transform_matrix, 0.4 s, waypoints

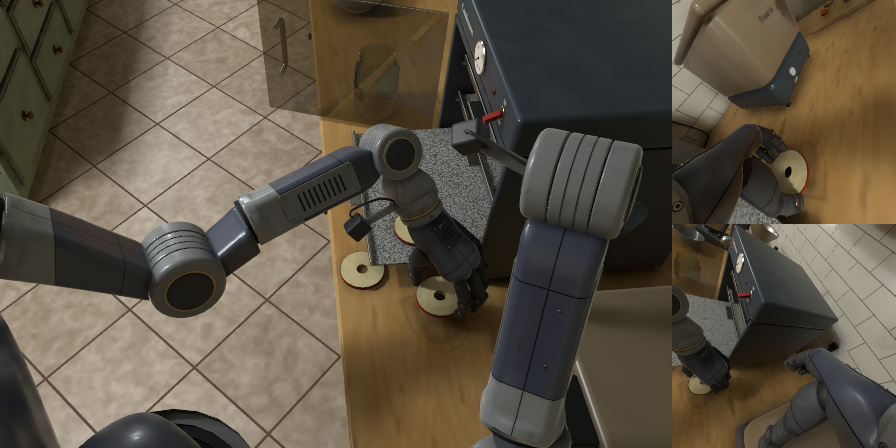R 526 -274 281, 0 0 -100, 100 0 0, 96, tips 15 -12 123, 21 106 124, 4 106 125, -13 107 122, -28 104 102. L 545 -146 37, 0 -1 -100, 0 100 -1, 63, tips 15 -7 124, 21 -85 126, 4 -86 125, -12 -80 122, -28 -82 109. Camera 83 -352 807, 47 41 -78, 65 -76 -1
right matrix: 0.000 1.000 -0.002 0.526 1.000 0.000 0.002 -0.274 0.002 -0.002 -1.000 0.281; gripper: 0.096; thumb: 0.015 -0.012 0.123; index: 0.021 0.106 0.124; middle: 0.004 0.106 0.125; ring: -0.013 0.107 0.122; little: -0.028 0.104 0.102
left matrix: -1.000 0.000 0.002 0.545 0.000 1.000 -0.014 -0.146 -0.002 -0.014 -1.000 0.037; gripper: 0.063; thumb: 0.015 -0.007 0.124; index: 0.021 -0.085 0.126; middle: 0.004 -0.086 0.125; ring: -0.012 -0.080 0.122; little: -0.028 -0.082 0.109

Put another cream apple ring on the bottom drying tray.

right matrix: 0.000 1.000 -0.001 0.526 1.000 0.000 0.001 -0.274 0.001 -0.001 -1.000 0.281
left matrix: -0.997 -0.079 0.002 0.538 -0.079 0.997 -0.012 -0.127 -0.001 -0.013 -1.000 0.073; gripper: 0.049; thumb: 0.016 -0.011 0.125; index: 0.020 -0.083 0.126; middle: 0.004 -0.085 0.125; ring: -0.012 -0.079 0.122
